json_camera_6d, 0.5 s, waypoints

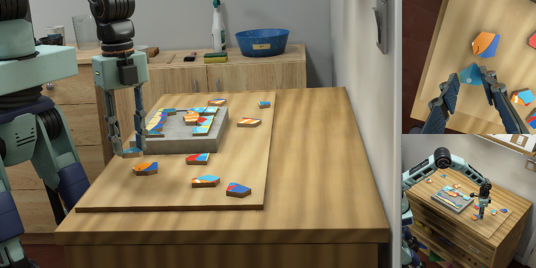R -147 17 1353, 8 96 28, 87 -21 44, 38. Base. Camera 491, -7 -95 -29
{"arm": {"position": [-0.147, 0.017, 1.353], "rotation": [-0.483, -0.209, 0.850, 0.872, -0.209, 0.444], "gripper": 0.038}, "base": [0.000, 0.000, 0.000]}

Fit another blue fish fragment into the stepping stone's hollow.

{"arm": {"position": [-0.088, -0.029, 1.455], "rotation": [-0.985, 0.027, 0.168, 0.153, -0.297, 0.942], "gripper": 0.001}, "base": [0.000, -0.001, 0.000]}
